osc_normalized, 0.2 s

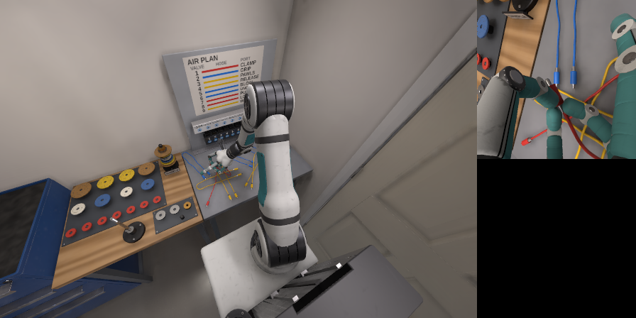R 576 31 95, 35 61 -71, -58 -46 -68, 10, tips 0 -10 129, 89 -29 145, 10 10 132, -10 9 132, -90 -29 145. Base. Camera 11 151 820, 57 -29 -77, -45 -89 0

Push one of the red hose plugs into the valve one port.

[0.152, -0.059, -0.005, 0.174, 0.082, -0.351, 1.00, 0.000, 0.000, 0.000, 0.000, 0.000, 0.000, 0.000, 0.000, 0.000, 0.000, 0.000, 0.000, 0.000, 0.000, 0.000, 0.000, 0.000, 0.000]
